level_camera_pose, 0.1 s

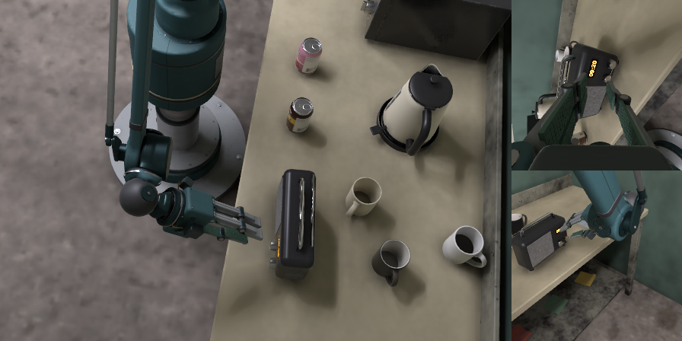R 134 1569 522, 82 57 -5, -56 80 -23, 43. Camera 1721, 9 91 40, 99 -10 0
R534892380582557495444580477043

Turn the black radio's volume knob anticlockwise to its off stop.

R534899380
